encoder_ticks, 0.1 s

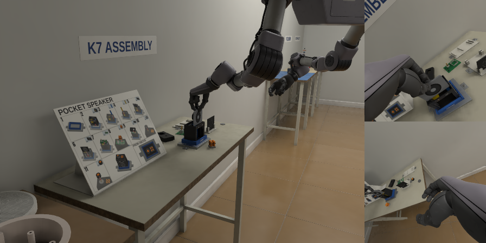R joints 25 0 68 53 -96 7, 475 -77 193, -66 63 -41, 75 48 -46, 43, tips 15 18 124, 23 76 126, 5 76 125, -11 40 66, -27 37 59. L joints -37 23 115 -25 -54 73, 288 438 166, 11 8 -99, -72 -68 -14, 0, tips 15 -40 124, 21 -53 126, 5 -52 125, -12 -43 56, -28 -40 51. Torso joints 654. Base. Camera -999 869 491, 93 -26 -27, -27 -96 0
2330,2046,2817,2649,957,2130,43,15,18,124,23,76,126,5,76,125,-11,40,66,-27,37,59,1625,2314,3353,1768,1438,2876,0,15,-40,124,21,-53,126,5,-52,125,-12,-43,56,-28,-40,51,654,0,0,2048

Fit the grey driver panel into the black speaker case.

2330,2046,2816,2649,958,2130,43,15,17,124,23,76,126,5,76,125,-11,40,66,-27,37,60,1630,2305,3334,1760,1453,2877,0,19,-64,113,20,-36,119,5,-44,120,-12,-42,56,-28,-40,51,654,0,0,2048
